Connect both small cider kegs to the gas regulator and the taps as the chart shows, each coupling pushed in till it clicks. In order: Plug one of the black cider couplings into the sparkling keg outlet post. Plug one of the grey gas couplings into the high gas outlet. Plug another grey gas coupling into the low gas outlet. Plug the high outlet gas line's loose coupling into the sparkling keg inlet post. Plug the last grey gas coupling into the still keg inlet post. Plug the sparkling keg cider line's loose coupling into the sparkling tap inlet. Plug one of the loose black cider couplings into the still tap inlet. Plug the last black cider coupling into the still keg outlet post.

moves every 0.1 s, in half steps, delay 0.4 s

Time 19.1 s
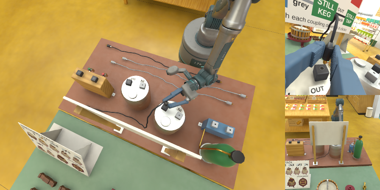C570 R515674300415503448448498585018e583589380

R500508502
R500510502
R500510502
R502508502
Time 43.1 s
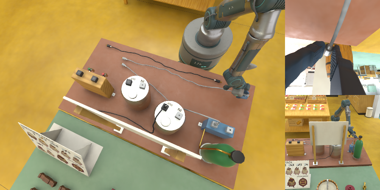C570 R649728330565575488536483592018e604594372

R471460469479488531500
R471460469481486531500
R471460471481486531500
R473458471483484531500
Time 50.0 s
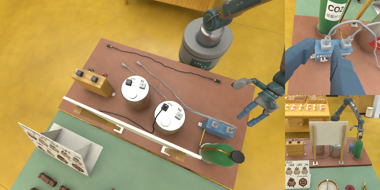C570 R613694286445564446428497570038e621589382

R431462581500522498500
R415480576500524498500
R409496572500524500500
R407508572502526500500
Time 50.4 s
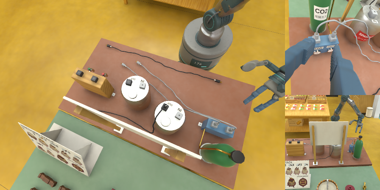C570 R613679302440564453437497578038e618581398

R407514572502528500500
R409518572502528500500
R411524570500528500500
R411526570500528500500
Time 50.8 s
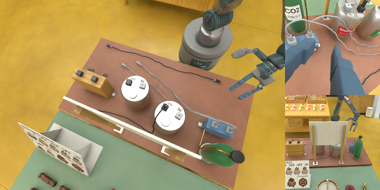C570 R596677317434565463450498587038e610576409

R411528570500530500500
R413530570500530500500
R413530568500530500500
R413532568500528500500
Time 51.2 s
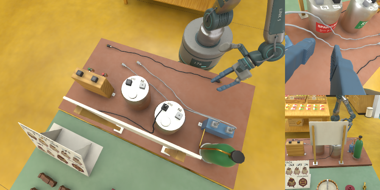C570 R577681331428566476467499595038e605575414

R413534568500528500500
R415534566500530500500
R413534564500530500500
R413534562500528500500
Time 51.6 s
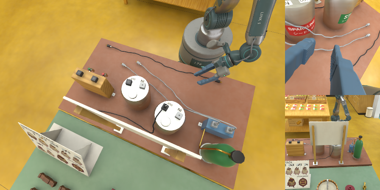C570 R558688345426566492488499599038e601575414

R413536562500528500500
R412536560500528500500
R410534558500528500500
R410534556500526500500
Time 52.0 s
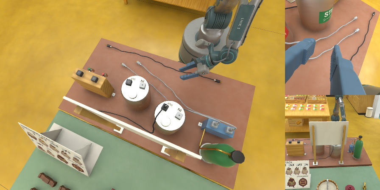C570 R540695357426567507508499600038e596575409

R408534554500526500500
R406534552498526500500
R406534550500524500500
R406532550500522500500
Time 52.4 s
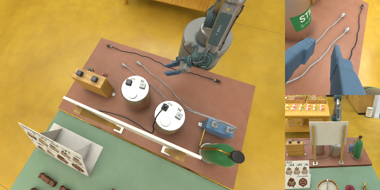C570 R521703369429568521528499596038e587578402

R406532546500520502500
R406534544498520502500
R406534542498520502500
R404534542500518502500
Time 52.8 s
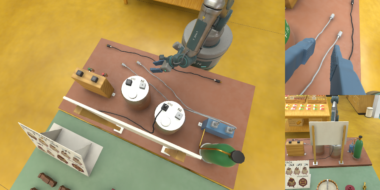C570 R501711379435568533545499589038e573583396

R404536540500514500500
R406542538
R409544536500502502500
R429542529
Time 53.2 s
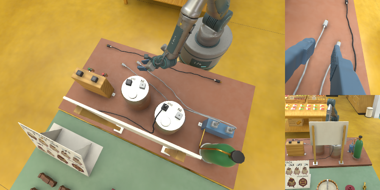C570 R481718387441569542557500582038e557591393

R453538522
R476522511
hold
R500498502
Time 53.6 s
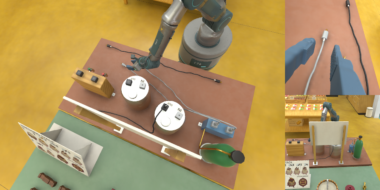C570 R461728394443569545562499579038e541601393

hold
R498500504500500500491
R488504508
R477510515498498500500
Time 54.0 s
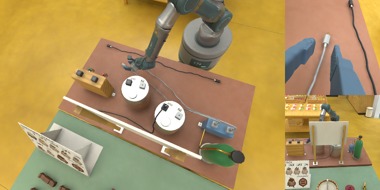C570 R456732396443568545561499579038e535606394

R469520521498496502500
R465526523500496502500
R467532521
R473534517500498500500
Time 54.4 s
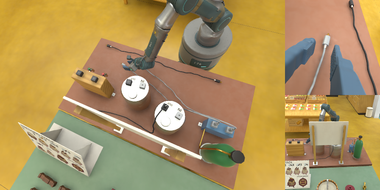C570 R454733397443568545561499579032e534607394

R485530513
R494520508500498502496
R498506500
R498500498
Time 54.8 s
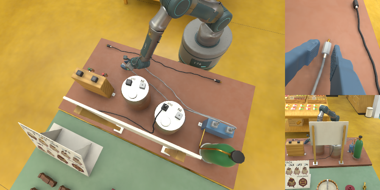C570 R447739401442568544560500580029e528612396

hold
R498500498498500500475
hold
R500500500
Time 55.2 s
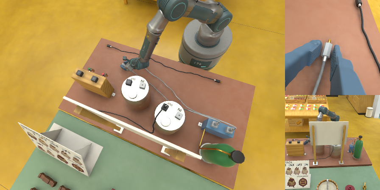C570 R445743402441568543559500581025e525616396

hold
hold
hold
R502482500
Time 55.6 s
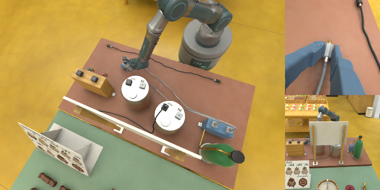C570 R445743402441568543559500581018e525616396

R506460496498500500500
R517430481488500503500
R529410467476500505500
R538406456470502507500
R542414452466502505500
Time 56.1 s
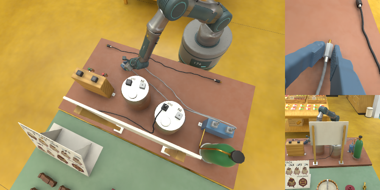C570 R445741402441568543559500581018e525615396

R546422446464502502500
R548426444464502500500
R552432442464504500500
R554436442462506498500
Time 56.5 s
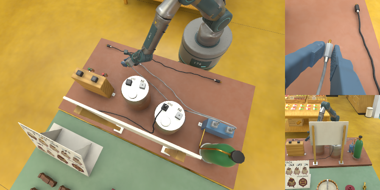C570 R451724394438572531559516579018e537601400

R556438442462506494500
R558440442464506492500
R560444441464506492500
R563446439464506490500
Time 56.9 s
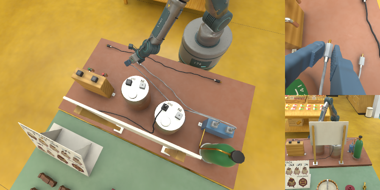C570 R461709382439578513561536571018e553588406

R566448441463508488500
R570452443465508487500
R574456443465508485500
R580458445465508483500
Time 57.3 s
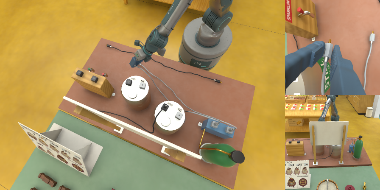C570 R474697370443582495567549556018e567580412

R584464446467508483500
R586470446467508481500
R588476446467508479500
R588478444469508479500
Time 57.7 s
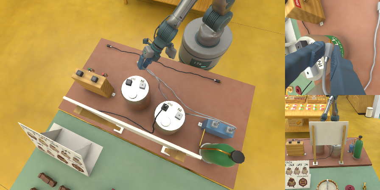C570 R489687358451584478575554538018e579576418

R585482438471506477500
R581482433471506475500
R573482425471506473500
R565478417473504473500
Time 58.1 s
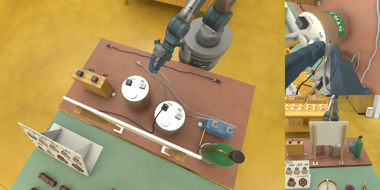C570 R506681347460583462584550520018e589574424

R556476412475504471500
R550474406477504469500
R544474402479502469500
R540476398481502469500
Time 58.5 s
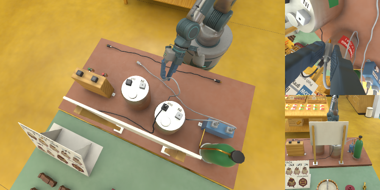C570 R522678333471580448593537507018e593573426

R536482394483502469500
R532492395485500471500
R522506413489500478500
R513514437493500486500
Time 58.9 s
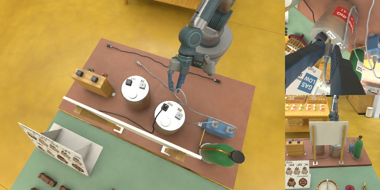C570 R532674314487577437599517500018e590574421

R507510468
hold
hold
hold
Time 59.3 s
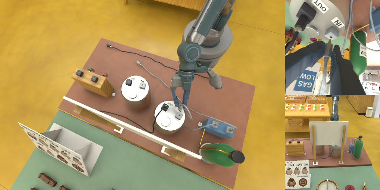C570 R538673295499573432600500498018e583577408

hold
hold
hold
R499508488498500500500
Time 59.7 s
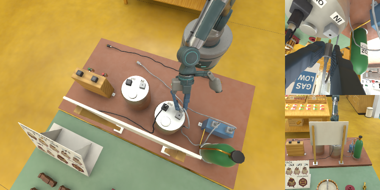C570 R539675291501572431600497498018e581578405

R499516478498500498500
R499520482
R500514496
R502512504
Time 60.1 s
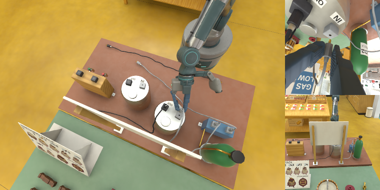C570 R538675291501572431600497498018e581578405

R502514502
R502516500
R502518502
R502522502
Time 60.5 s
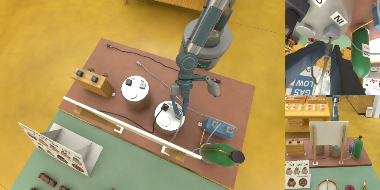C570 R538679288502572431600496498018e579580401

R502526502
R502530502
R502536502
R502530502
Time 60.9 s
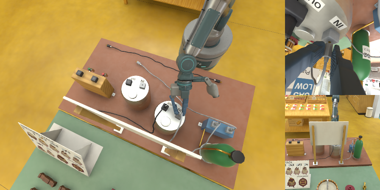C570 R538682288501571430600496498018e578581399

hold
hold
R504516502
R504504502506500498520
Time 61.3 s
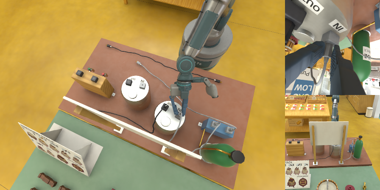C570 R538684288501570429600496498018e577582398

R504502502
hold
R502500502
hold
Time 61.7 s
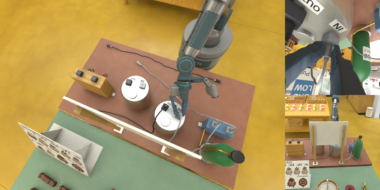C570 R538684288501571429600496498018e577582398

hold
R502496504
R506492508
R509486514
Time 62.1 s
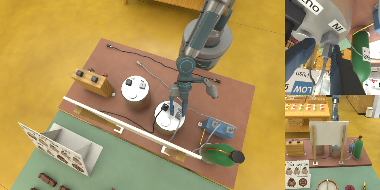C570 R538684288502572430600496498038e577582398

R507472526
R500462542
R487456567
R475460583502500502500
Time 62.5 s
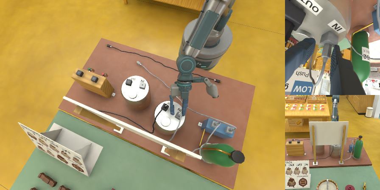C570 R539684288502572430600496498038e577581399

R466478586509498514500
R461500580515498523500
R463518570519496529500
R465526564521496531500
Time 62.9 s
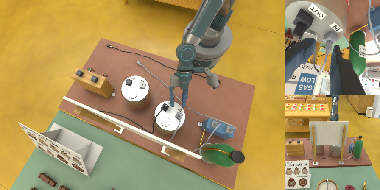C570 R537676299501572430600496498038e581578407

R466530559525496529500
R468532559527494527500
R470534557529492525500
R472536557529492523500
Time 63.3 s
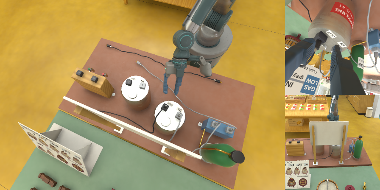C570 R528677315490577437599513501038e585575416

R472538557531490521500
R472540557533488521500
R474540559533486519500
R474540559531486517500
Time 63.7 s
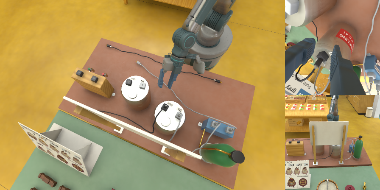C570 R521684327478585452595531510038e586575418

R475540561531486515500
R474542559533484515500
R475542561533484515500
R475540561531484517500
